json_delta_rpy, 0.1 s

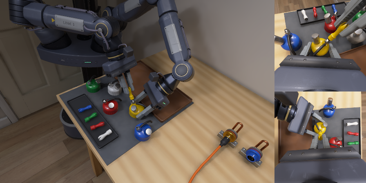R 520 299 94, 33 37 -87, 69 -72 -4, 14. L 553 336 20, 22 -67 -71, -95 -31 0, 59. Camera 986 299 545, -71 5 -70, -1 100 8

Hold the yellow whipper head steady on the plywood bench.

{"right": {"position": {"x": 0.0, "y": 0.0, "z": -1.0}, "grip": 0.00}, "left": {"grip": 0.45}}
